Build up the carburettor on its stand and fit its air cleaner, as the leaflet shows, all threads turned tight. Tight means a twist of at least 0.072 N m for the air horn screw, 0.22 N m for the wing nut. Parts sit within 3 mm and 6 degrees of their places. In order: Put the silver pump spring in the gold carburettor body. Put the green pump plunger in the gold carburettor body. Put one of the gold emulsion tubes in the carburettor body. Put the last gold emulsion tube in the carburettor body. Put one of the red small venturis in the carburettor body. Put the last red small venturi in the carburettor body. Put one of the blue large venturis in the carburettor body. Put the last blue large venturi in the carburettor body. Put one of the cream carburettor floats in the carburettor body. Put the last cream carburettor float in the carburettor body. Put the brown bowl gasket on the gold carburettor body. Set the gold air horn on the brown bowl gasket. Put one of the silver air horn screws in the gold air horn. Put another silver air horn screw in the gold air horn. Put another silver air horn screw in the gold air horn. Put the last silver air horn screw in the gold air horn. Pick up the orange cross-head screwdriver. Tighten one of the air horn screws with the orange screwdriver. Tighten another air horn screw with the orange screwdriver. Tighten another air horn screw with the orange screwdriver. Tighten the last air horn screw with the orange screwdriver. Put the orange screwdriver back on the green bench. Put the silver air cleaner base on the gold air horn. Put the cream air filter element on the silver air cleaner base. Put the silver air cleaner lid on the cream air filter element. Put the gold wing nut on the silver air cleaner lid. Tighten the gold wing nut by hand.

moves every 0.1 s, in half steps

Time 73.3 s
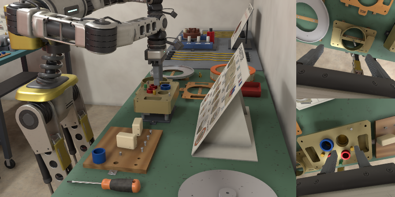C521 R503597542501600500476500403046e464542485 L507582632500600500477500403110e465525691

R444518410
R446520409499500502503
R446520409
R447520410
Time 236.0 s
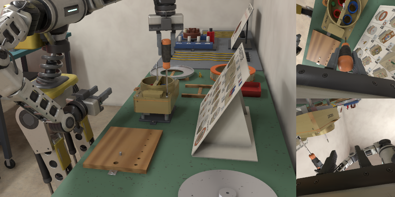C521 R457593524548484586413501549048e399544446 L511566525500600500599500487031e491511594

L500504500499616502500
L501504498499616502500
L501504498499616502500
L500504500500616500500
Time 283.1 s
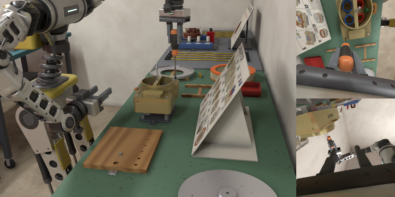C521 R456593524548484586413501549048e399544446 L523566573500600500426500567029e491494635

L502506501502618501500
L500506503500618500500
L500506503500618500500e508518509
L502506501500618500500
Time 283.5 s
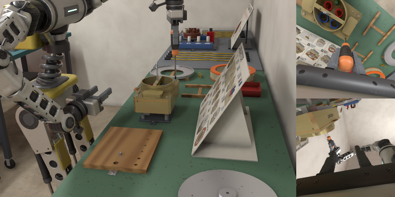C521 R456593524548484586413501549048e399544446 L523566573501600500505500600029e493498637

L502506501502618501500
L502506501502618501500
L500506503500618500500
L500506503500618500500e506518508
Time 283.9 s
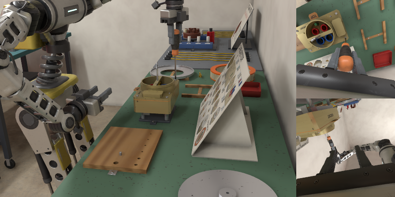C521 R457593524548484586413501549048e399544446 L523566573501600500581499559029e495503639

L502506501500620500500
L502508501502620501500
L502508501502618501500
L502508501500618500500e505514504
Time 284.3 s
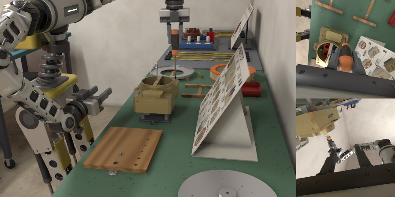C521 R456593524548484586413501549048e399544446 L523567573501600500597500474029e496507640

L502508501500618500500
L500508500502618501500
L500508500502618501500
L502508501502618501500
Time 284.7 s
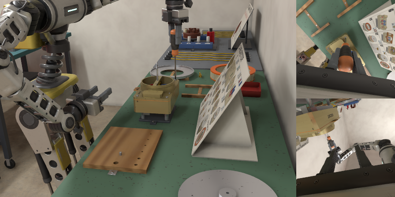C521 R457593524548484586413501549048e399544446 L523567573500600500541500409029e497510640

L500508503499618502500e503514503
L500508503499620502500e503512503
L500508500502612501500e503512500
L500508500502568501500
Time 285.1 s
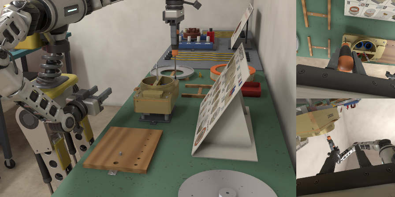C521 R456593524548484586413501549048e399544446 L523567573500600500457500410029e498512641

L500508500502524501500
L500508503500506500500
hold
hold
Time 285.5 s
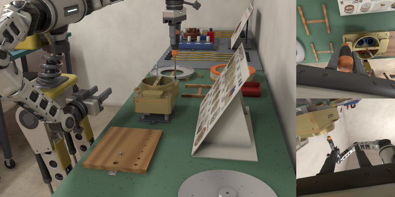C521 R456593524548484586413501549048e399544446 L523567573500600500448500415029e498512641

L500500500
L500492500502494501500
L500490500500452500500
L500494500500406500500
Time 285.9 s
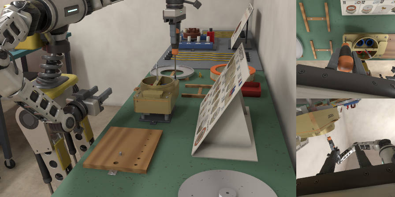C521 R457593524548484586413501549048e399544446 L523565573500600500462500407029e497512640

L500500503500388500500
L502500501500386500500e496484499
L500498500500384500500
L500498500498384499500
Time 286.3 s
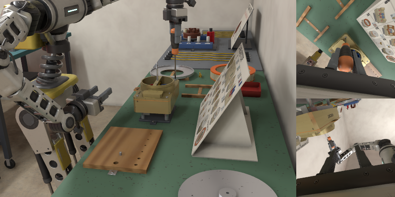C521 R457593524548484586413501549048e399544446 L523565573500600500546500411029e497509640

L500500500498384499500
L500500500500384500500e494482498
L500500500500384500500
L500498500500384500500
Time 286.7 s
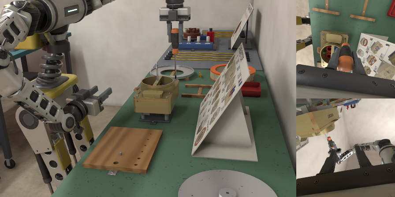C521 R457593524548484586413501549048e399544446 L524565573500600500598500480029e496506640

L499500502500384500500
L500500500501384498500e492478494
L498500499500384500500
L498498499500384500500
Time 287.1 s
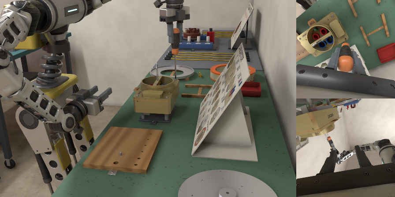C521 R457593524548484586413501549048e399544446 L523565573500600500577500563029e494502639

L500500500500384500500
L500500500500384500500e491476492
L500500500500384500500
L500498500501384498500
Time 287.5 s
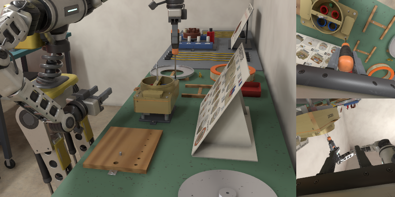C521 R457593524548484586413501549048e399544446 L523566573500600500500500600029e493497637

L500498500501384498500
L498500499500384500500
L500500500498384499500e486474486
L502500501500392500500e488480490
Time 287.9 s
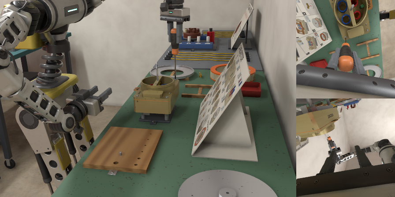C521 R457593524548484586413501549048e399544446 L523566573500600501422500563029e490493635

L500506500500434500500e501500498
L500514500500484500500
L500512500500546500500
L499508502502594501500
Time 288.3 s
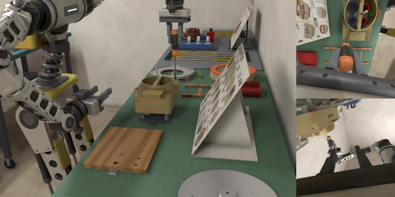C521 R456593524548484586413501549048e399544446 L523567573500600500414500551029e491494635

L499508502502614501500
L500508503502618501500
L500508503500618500500
L500508503500618500500
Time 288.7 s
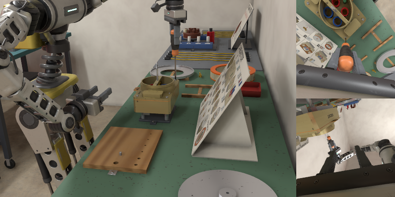C521 R456593524548484586413501549048e399544446 L523567573501600500483500599029e493499638

L500508503502618501500
L502508501502618501500
L500508503502618501500
L500508503500620500500e505516507
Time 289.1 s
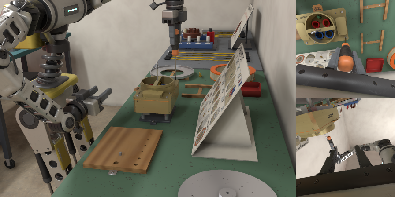C521 R456593524548484586413501549048e399544446 L523567573501600500565499576029e495504639

L500508503500620500500
L502508501502618501500
L502508501502618501500
L502508501502618501500
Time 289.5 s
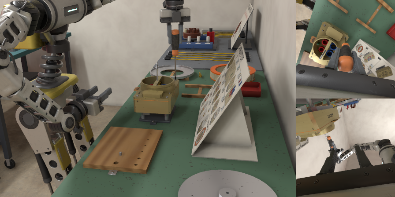C521 R456593524548484586413501549048e399544446 L523567573500600500600500497029e496507640

L499508502500618500500e504514501
L500508503500618500500e503512503
L502508501502620501500e504516501
L502508501502620501500e504516501
